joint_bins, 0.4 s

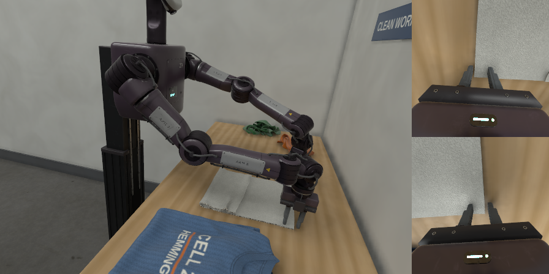R joints 44 -5 -4 44 -24 -91 -59, 630 -129 815, -5 0 -100, 100 -1 -5, 34. L joints 79 -5 -126 20 -67 29 35, 627 129 815, -4 0 -100, -100 -1 4, 34. Torso joints 761. Base. Camera 519 -890 1372, -25 90 -36, 95 29 7

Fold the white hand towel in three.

129 128 128 126 128 129 128 78 127 125 122 124 130 134 129 79 128 128 128 128
